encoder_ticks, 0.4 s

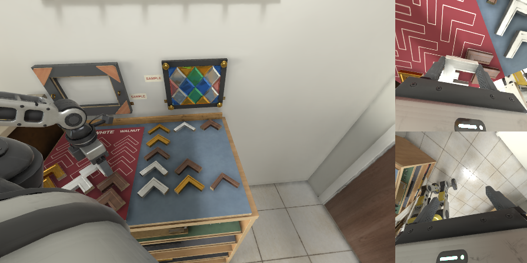R joints 29 110 -7 125 -62 98 -150, 273 -375 360, 0 0 -100, 0 -100 0, 110. L joints 60 113 -97 119 83 -54 3, 198 492 89, 0 0 -100, -8 -100 0, 71. Torso joints 427. Base. Head 35 43. Camera 108 48 546, 60 42 -68, 57 -82 0
2378,3303,1969,3465,1344,3165,344,110,2732,3332,947,3403,2990,1429,2083,71,427,0,0,2048,2447,2536

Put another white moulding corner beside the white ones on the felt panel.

2377,3303,1970,3465,1345,3165,343,110,2726,3337,910,3257,3090,1476,1899,61,426,0,0,2048,2446,2536
